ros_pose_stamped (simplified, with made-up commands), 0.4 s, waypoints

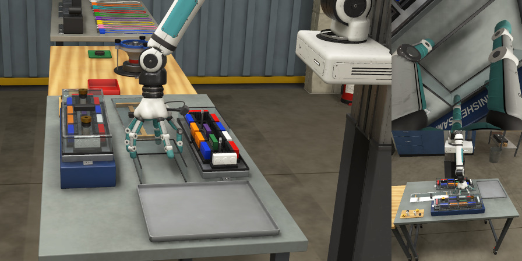R 606 108 888, -2 19 -98, 99 11 0, 132, tips 0 -75 147, 99 -32 141, 43 60 147, -42 59 147, -99 -32 140. Base. Camera 696 1819 1583, -11 -93 -35, -99 10 5
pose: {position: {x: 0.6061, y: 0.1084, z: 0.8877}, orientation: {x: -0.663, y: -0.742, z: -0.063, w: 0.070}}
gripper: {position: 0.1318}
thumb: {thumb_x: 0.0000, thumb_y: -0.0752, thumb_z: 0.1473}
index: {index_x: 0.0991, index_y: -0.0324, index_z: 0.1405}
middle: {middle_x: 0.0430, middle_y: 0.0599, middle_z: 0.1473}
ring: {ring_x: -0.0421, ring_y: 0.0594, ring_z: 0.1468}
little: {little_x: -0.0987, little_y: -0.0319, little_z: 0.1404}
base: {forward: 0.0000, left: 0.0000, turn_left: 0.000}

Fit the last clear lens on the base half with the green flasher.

pose: {position: {x: 0.6044, y: 0.1088, z: 0.9287}, orientation: {x: -0.652, y: -0.753, z: -0.062, w: 0.066}}
gripper: {position: 0.1169}
thumb: {thumb_x: 0.0000, thumb_y: -0.0580, thumb_z: 0.1482}
index: {index_x: 0.1000, index_y: -0.0329, index_z: 0.1402}
middle: {middle_x: 0.0359, middle_y: 0.0460, middle_z: 0.1483}
ring: {ring_x: -0.0352, ring_y: 0.0454, ring_z: 0.1478}
little: {little_x: -0.0927, little_y: -0.0305, little_z: 0.1437}
base: {forward: -0.0001, left: 0.0001, turn_left: 0.000}
